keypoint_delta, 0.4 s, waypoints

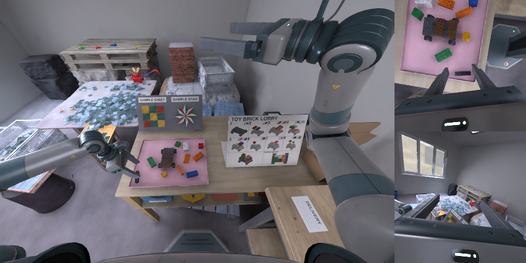R 61 82 418, -76 7 64, 64 -9 77, 128. L -311 626 317, 27 96 9, 32 0 -95, 73. Head 0 47. Camera 711, 0 73 68, 100 0 0

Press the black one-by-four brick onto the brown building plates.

R500500500499500500500500500 L480529489498500494512499498
